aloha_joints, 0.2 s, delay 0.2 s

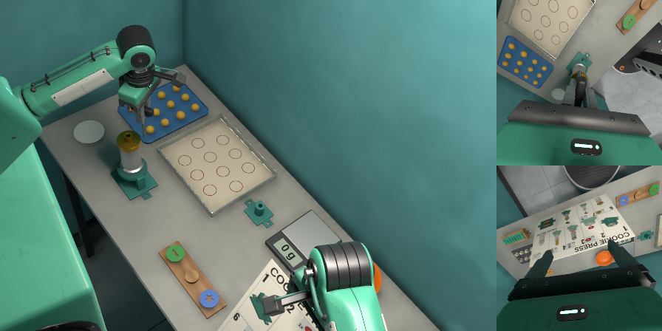R joints 65 50 -73 125 -104 97 -109, 459 -200 397, 0 0 -100, 0 100 0, 110. L joints -3 36 9 118 41 -115 139, 417 435 287, 0 -1 -100, -79 -62 1, 15. Torso joints 896. Base. Camera 131 -398 1281, 35 48 -80, 87 -48 9
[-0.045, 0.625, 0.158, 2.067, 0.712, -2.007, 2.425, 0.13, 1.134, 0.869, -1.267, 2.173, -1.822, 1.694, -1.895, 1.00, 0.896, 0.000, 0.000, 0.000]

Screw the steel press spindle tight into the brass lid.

[-0.146, 0.633, 0.287, 2.100, 0.735, -2.010, 2.811, 0.00, 1.134, 0.868, -1.267, 2.171, -1.822, 1.695, -1.897, 1.00, 0.896, 0.000, 0.000, 0.000]
